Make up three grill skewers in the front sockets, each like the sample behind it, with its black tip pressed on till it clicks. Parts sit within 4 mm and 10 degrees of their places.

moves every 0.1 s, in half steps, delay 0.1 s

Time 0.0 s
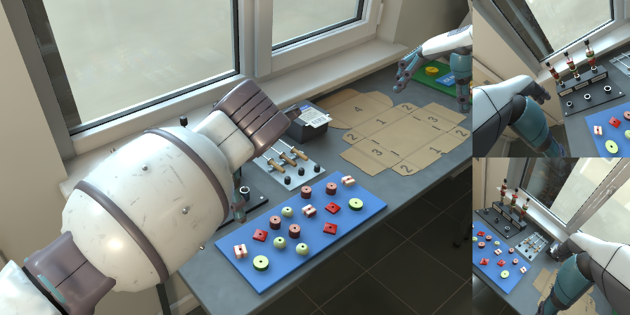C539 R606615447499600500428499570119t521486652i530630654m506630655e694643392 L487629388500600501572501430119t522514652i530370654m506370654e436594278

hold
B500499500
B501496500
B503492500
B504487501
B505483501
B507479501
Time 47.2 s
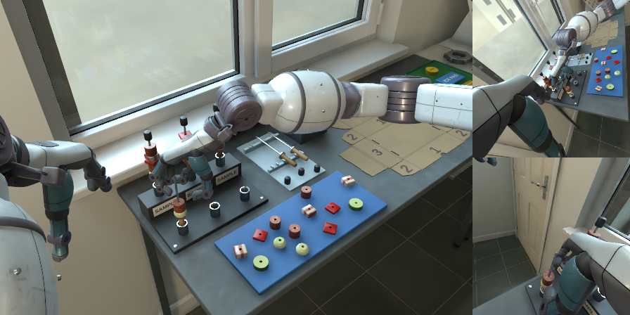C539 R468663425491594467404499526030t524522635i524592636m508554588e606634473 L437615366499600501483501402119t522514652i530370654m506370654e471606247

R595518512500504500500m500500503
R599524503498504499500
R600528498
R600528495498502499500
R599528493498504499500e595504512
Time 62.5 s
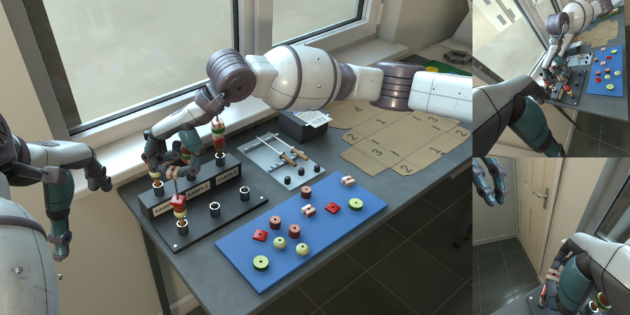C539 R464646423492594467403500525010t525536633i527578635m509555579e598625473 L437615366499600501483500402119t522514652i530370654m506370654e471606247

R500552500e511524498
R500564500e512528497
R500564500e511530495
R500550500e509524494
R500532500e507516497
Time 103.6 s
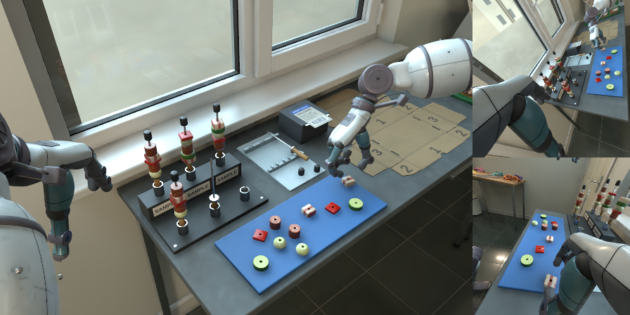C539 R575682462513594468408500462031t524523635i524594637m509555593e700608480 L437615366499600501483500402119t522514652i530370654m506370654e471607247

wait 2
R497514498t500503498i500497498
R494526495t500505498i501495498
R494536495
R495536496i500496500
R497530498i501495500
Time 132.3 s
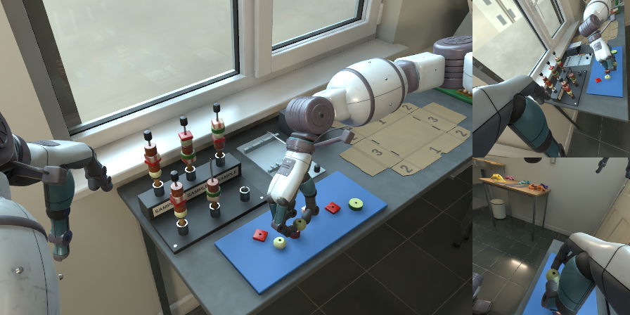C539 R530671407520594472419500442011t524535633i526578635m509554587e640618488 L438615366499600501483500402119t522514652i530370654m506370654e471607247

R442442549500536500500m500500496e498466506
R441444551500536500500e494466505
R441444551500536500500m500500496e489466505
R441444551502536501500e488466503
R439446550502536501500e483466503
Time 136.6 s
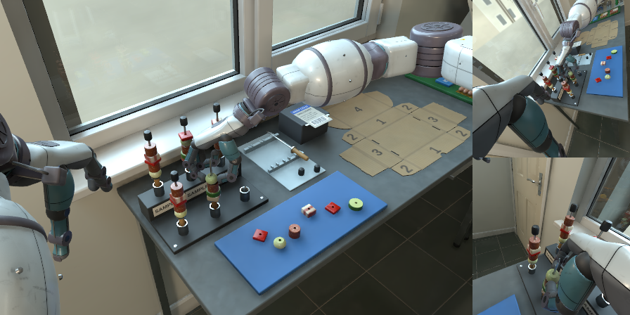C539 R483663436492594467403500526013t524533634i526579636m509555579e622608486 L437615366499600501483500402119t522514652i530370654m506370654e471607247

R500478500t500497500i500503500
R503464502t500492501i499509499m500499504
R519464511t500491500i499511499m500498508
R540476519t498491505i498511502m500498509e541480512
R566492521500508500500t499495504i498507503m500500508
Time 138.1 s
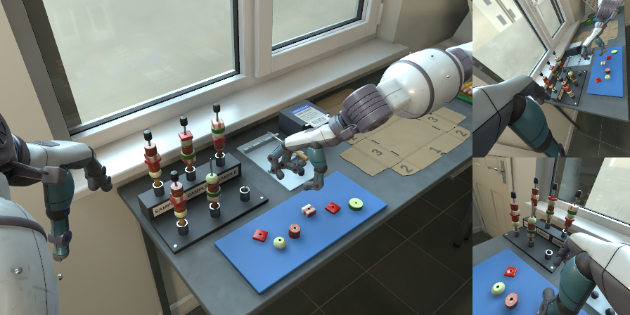C539 R536671439479594473420499560033t524521637i524595638m509554593e670611488 L437615366499600501483501402119t522514652i530370654m506370654e471607247

R590542488500520497500
R579540490501518498500
R565534492500516500500
R546524494498512499500
R530514497500506497500
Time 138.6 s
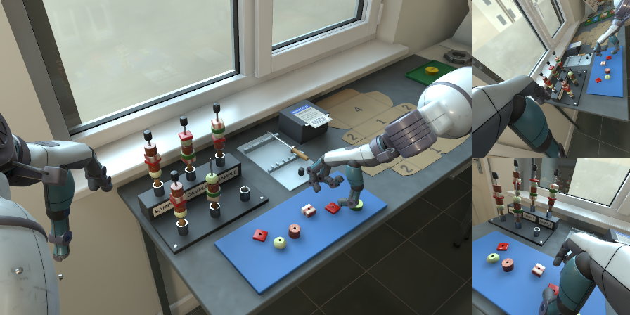C539 R557681436474594477432499573033t524521637i524595638m509554593e690614483 L437615366499600501483501402119t522514652i530370654m506370654e471607247

R514506498501502498500
R503502500
hold
hold
hold
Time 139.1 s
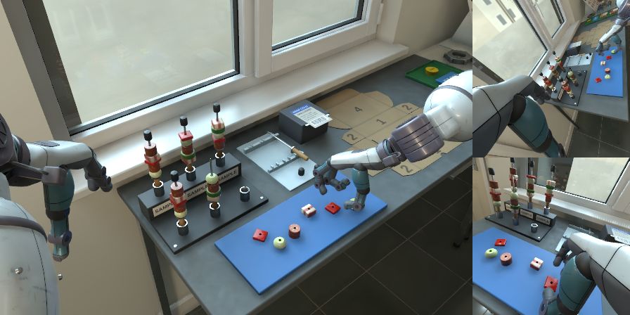C539 R559682436474594477433500574033t524521637i524595638m509554593e693615482 L437615366499600501483500402119t522514652i530370654m506370654e471607247

R499514504t500504497i501496497
R497528508498500499500t500505497i501495497
R497536508i501495498e494506501
R498536506t500503499i500496500
R500530503i500495500
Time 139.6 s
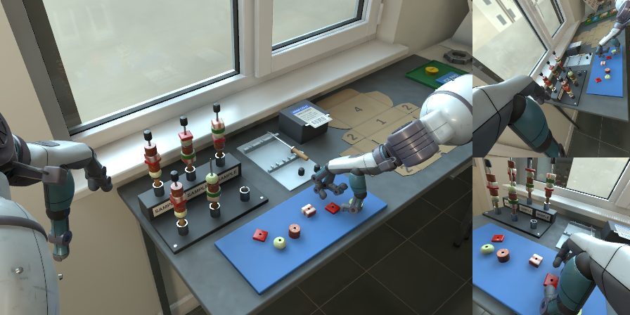C539 R559688437475594477433501574025t524526634i525589635m509554593e692616482 L437615366499600500483500402119t522514652i530370654m506370654e471607247

R500520500i500495500
Rt500504500i500495500
R500502500t500504500i501495500
Rt500504500i501495500
Rt500503500i501495500
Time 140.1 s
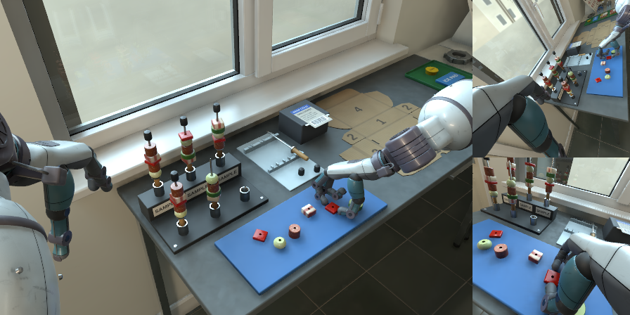C539 R559692438475594477433500574017t524531633i526581635m509554593e692617482 L437615366499600501483500402119t522514652i530370654m506370654e471607247

R500496500t500503500i500495500
R500490500t500500499i500499499
R500474500500498500500t500502498i500498498m500500498
R496458499500496500500t501504498i501496498m500499496
R479452502500492500500i501496498
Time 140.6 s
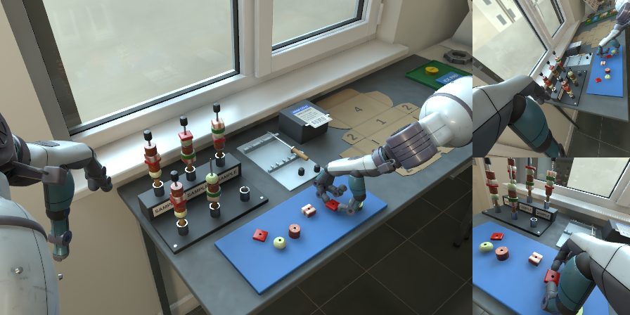C539 R559688438475594477433500574014t524533633i526579635m509554592e692616482 L437615366499600500483500402119t522514652i530370654m506370654e471607247

R459452502500488500500t500505499i501494498m500500496
R433452504500484500500m500500496e443484521
R415450505500482500500m500500496e425484525
R409450506500480500500m500500496e419484523
R409450506500480500500e417482519
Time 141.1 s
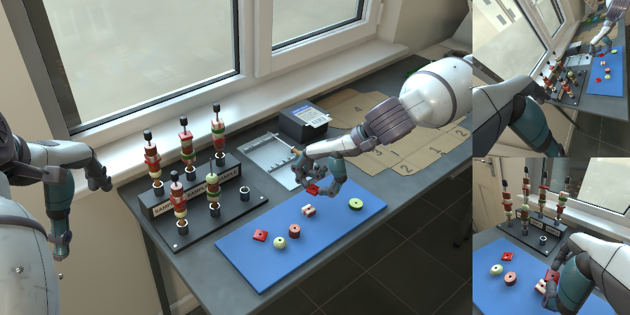C539 R543675438478594473423501564011t524534633i526578635m509554585e681612486 L437615366499600500483500402119t522514652i530370654m506370654e471606247

R409448506500480500500i501493498m500500496
R410448504500482500500
R410450504500482500500m500501497
R409448506499482502500
R409450506500480503500e419474503
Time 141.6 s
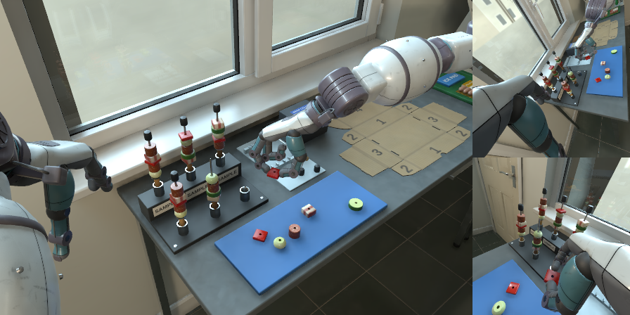C539 R518660440484594470413501549011t524534633i526578636m509555580e658607490 L437615366499600500483500402119t522514652i530370654m506370654e471607248

R409452506502480501500m500501499e416470501
R408452505500482500500e418476497
R408454505499482502500e419478493
R418462505500484503500
R432468505502488501500
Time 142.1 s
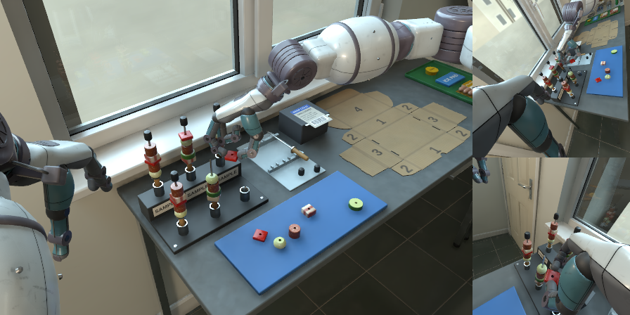C539 R494647441490594467405501532012t524534634i526578636m509556579e635600490 L437615366499600500483500402119t522514652i530370654m506370654e471606247

R453478503500492500500
R472486502499494502500
R489494502
R499498502502500501500
hold
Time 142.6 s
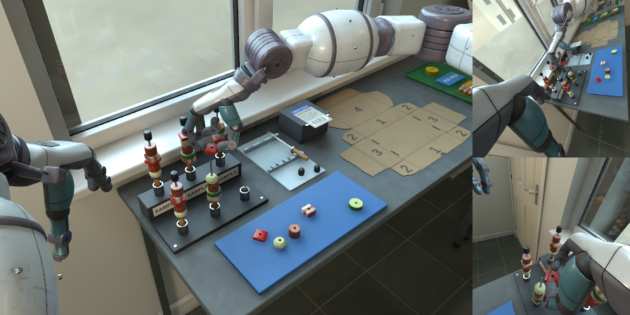C539 R484643442492594466403501526012t524534634i526578636m509556579e624598488 L437615366499600500483500402119t522514652i530370654m506370654e471607247

hold
hold
R500500497
R497502493
R497502490
R498502489
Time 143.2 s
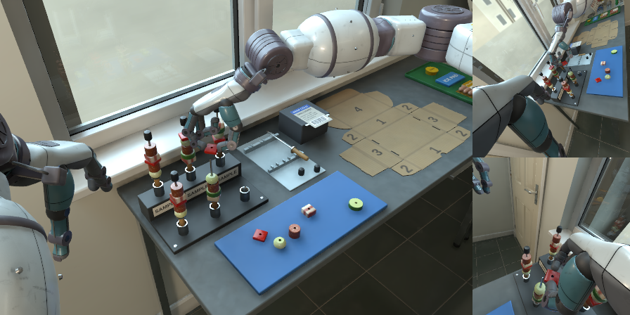C539 R484643441492594467403500526012t524534634i526578636m509556579e624598488 L437615366499600501483500402119t522514652i530370654m506370654e471607247

R497500488
R497502488
R498502489
R498502489
R497502490
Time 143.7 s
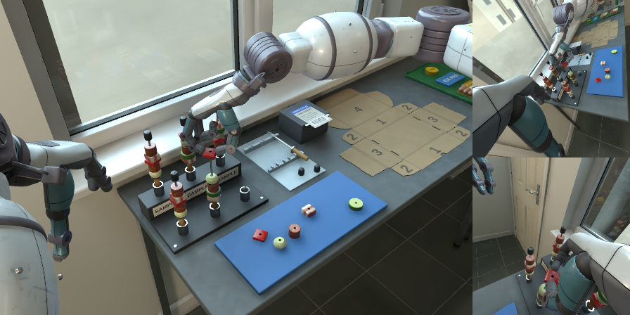C539 R483644438492594467403501526012t524534634i526578636m509556579e622599487 L437615366499600500483500402119t522514652i530370654m506370654e471607247

R499506494
R500510497
R501510498
R500510500
R500510500
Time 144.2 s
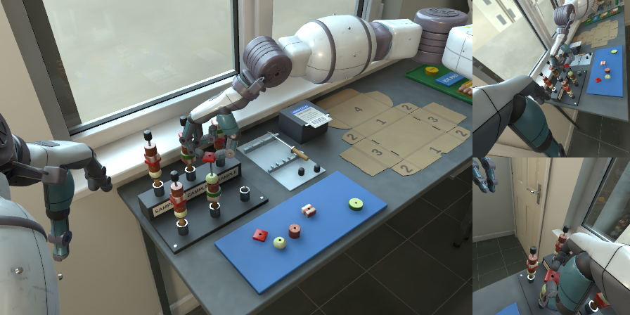C539 R483645436492594467403501526012t524534634i526578636m509556579e621600487 L437615366499600501483500402119t522514652i530370654m506370654e471607247

R500508500
hold
hold
hold
R500512500500502500500e502498501
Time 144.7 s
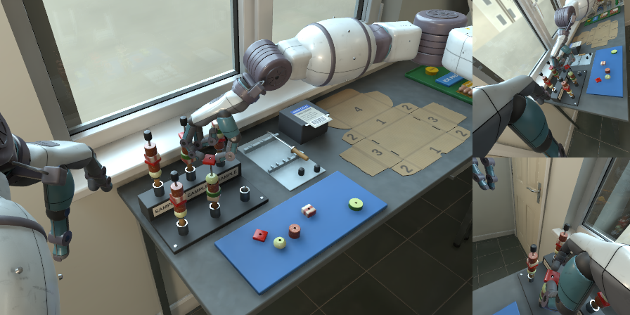C539 R483647436492594467403501526012t524534634i526578636m509556579e621601487 L437615366499600501483500402119t522514652i530370654m506370654e471607247

R500526500500506500500
R500538500500508500500
R500544500500510500500
R500538500500508500500
R500524500
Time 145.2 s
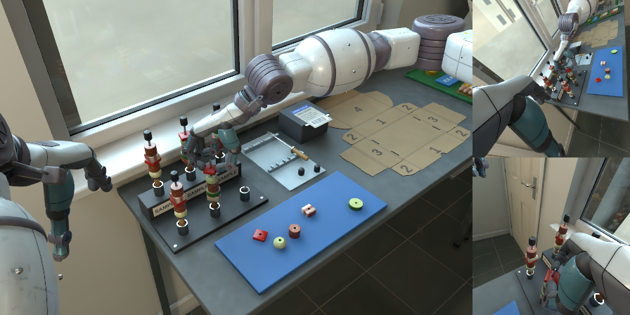C539 R483655436490594467405501532012t524534634i526578636m509556579e622604487 L437615366499600500483500402119t522514652i530370654m506370654e471607248

R500510500500502500500
hold
hold
Rt500503499i501495498
R500498500t500501499i500498499
Rt500499500i500501500
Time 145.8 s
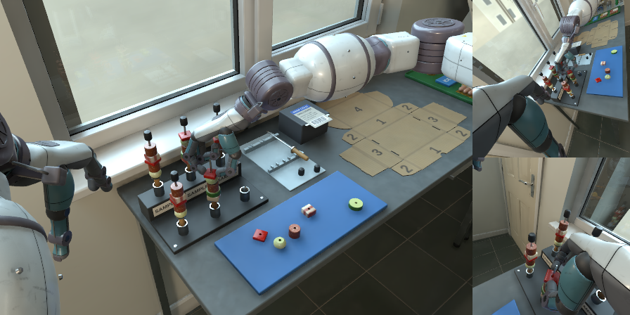C539 R483658436489594468406501533012t524534634i526578636m509556579e622606487 L437615366499600501483500402119t522514652i530370654m506370654e471607248

R500498500
Rt500499500i500501500
R500496500t500499500
R500484500t500496500i500503500
R503474502500502500500t500493499i499508499m500499504e503482502
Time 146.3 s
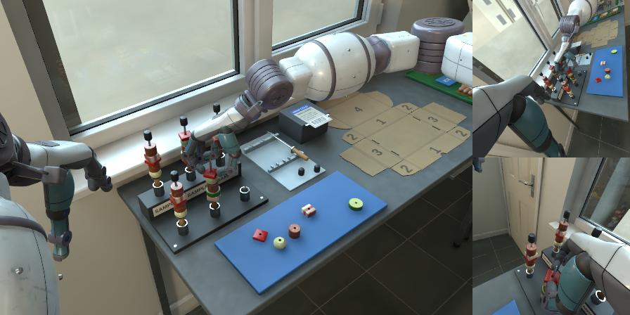C539 R483657436489594468406501533015t524532634i526581636m509556579e622605487 L437615366499600500483500402119t522514652i530370654m506370654e471607248

R516482509500506500500t500490501i499511499m500500507e518484506
R533500516500512500500t500494500i499508499m500500507e537496510
R553514526500522500500t500499500m500500507e553506511
R567516534500530500500m500499506e569510513
R573516538500534500500m500499505e572512510
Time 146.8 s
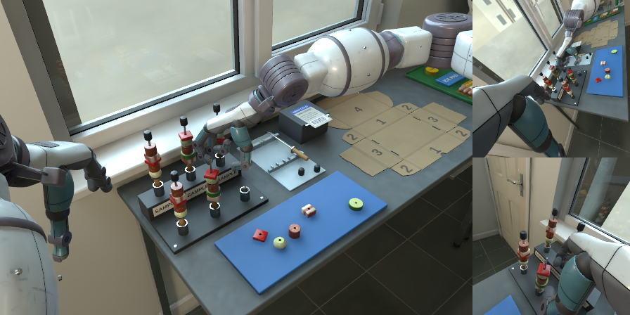C539 R492655441485594469411501545029t524524634i525592635m509555589e629603489 L437615366499600501483500402119t522514652i530370654m506370654e471607247

R575518540500534500500e576512508
R573520538502534501500e571510504
R573524538501534498500e565510502
R572526537501534498500m500500501e562512500
R572528537500536500500e558512498
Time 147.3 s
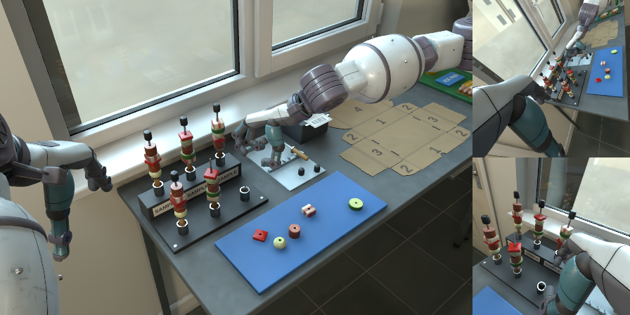C539 R512661452475594476430500572028t524525633i525592635m509554592e649607490 L437615366499600501483500402119t522514652i530370654m506370654e471607247

R571530534500536500500e557512497
R573534533500534497500e549514494
R570534533501534498500e549512494
R569538530501534498500e545514493
R569540530501534498500e543514492
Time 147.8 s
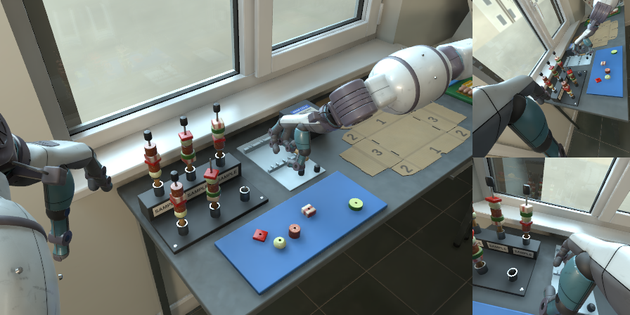C539 R531669462468594486458500591028t524525634i525592635m509554593e665610489 L437615366499600501483501402119t522514652i530370654m506370654e471607247

R569540530501534498500e543514492
R568538532501534498500e534512490
R567540531500534497500e533512492
R558536525500530497500e527510493
R549530521501524498500
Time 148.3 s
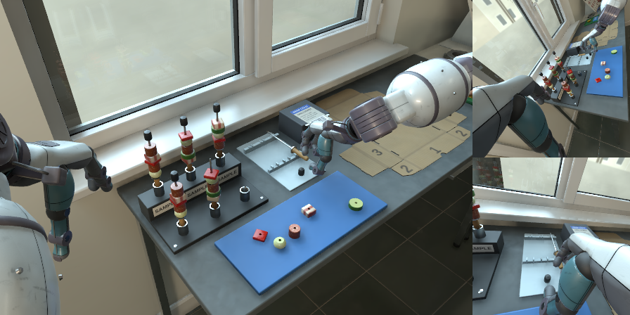C539 R550680470465594496488500599028t524525634i525592635m509554593e677614487 L437615366499600501483500402119t522514652i530370654m506370654e471607247

R532520513501518498500
R520512510501512498500
R509506504
hold
hold
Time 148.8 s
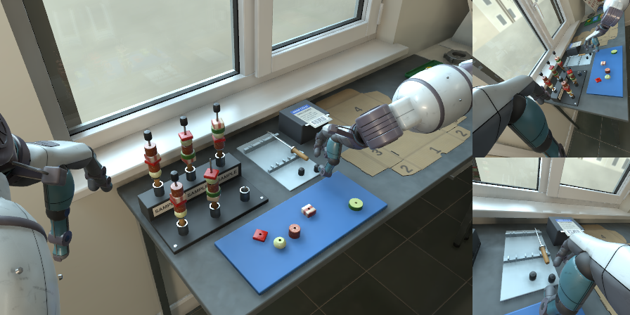C539 R556684473466594501500499600028t524525634i525592635m509554593e681615485 L437615366499600501483500402119t522514652i530370654m506370654e471607247

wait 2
R500512510t500504500i500497500
R502524521497500500500t500505500i500495500
R502532521t500505500
R503536517t500503500i501495501
R501532508t500502500i501495501
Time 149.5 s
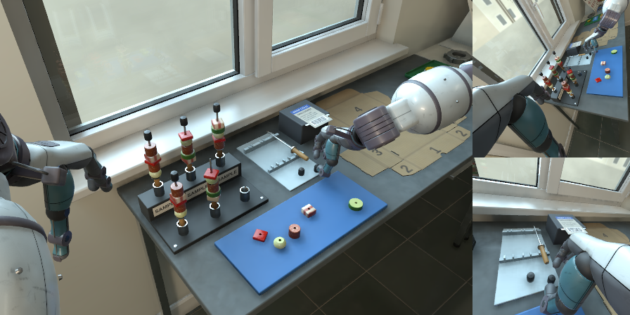C539 R557688477466594500500500600021t524529634i525587635m509554593e682616485 L437615366499600501483500402119t522514652i530370654m506370654e471607247

R500520503t500502500i501495500e497502500
R500508500t500502500i501494500
R500502500t500503500i500494500
Rt500503500i500495500
Rt500504500i501495500
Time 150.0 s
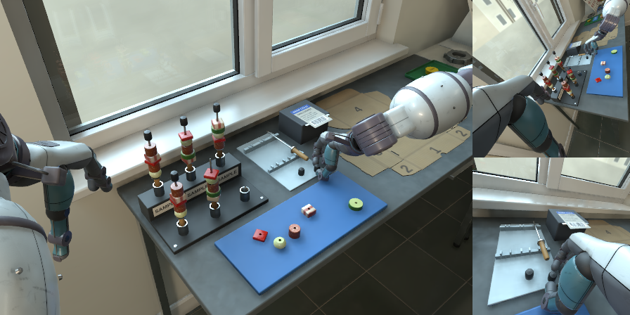C539 R557693478466594500500500600013t524533634i526579636m509554593e682617485 L437615366499600501483500402119t522514652i530370654m506370654e471607248

Rt500504500i501495500
Rt500504500i501495500
R498496499t499504500i500495500
R500490500t500503498i500496498m500500499
R500472500500496500500t502513493i503487492m500500497
